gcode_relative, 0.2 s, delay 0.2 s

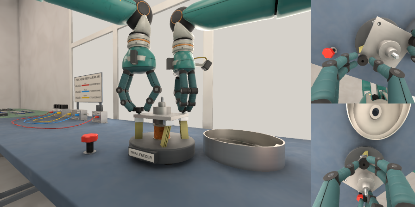R 587 -27 129, 1 -1 -100, -96 -27 0, 16, tips 0 -17 145, 12 16 146, -12 16 146. L 549 90 131, 0 0 -100, -13 -99 0, 25, tips 0 22 145, 12 -21 146, -12 -21 146. Base. Camera 188 9 144, 99 10 -2, 10 -99 0

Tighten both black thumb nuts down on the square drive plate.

T1 G91 G1 X-0.7 Y-1.2 Z-0.1 A0.0 B-0.1 C-24.8 S0.9
T2 G91 G1 X0.5 Y0.0 Z0.0 A0.1 B0.5 C24.8 S25.6
